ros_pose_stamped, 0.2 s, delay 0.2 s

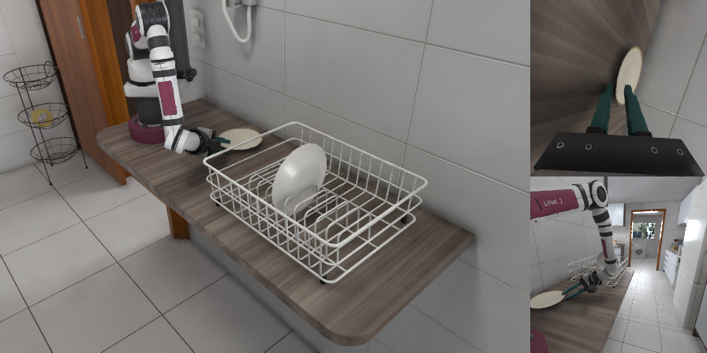R 140 249 907, -79 35 -51, -47 21 86, 20. Camera 1248 443 1523, -84 -6 -54, -6 100 -1
pose: {position: {x: 0.1400, y: 0.2488, z: 0.9074}, orientation: {x: 0.474, y: -0.729, z: -0.414, w: 0.271}}
gripper: {position: 0.0197}

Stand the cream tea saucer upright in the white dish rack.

pose: {position: {x: 0.1220, y: 0.2565, z: 0.9033}, orientation: {x: 0.473, y: -0.730, z: -0.413, w: 0.269}}
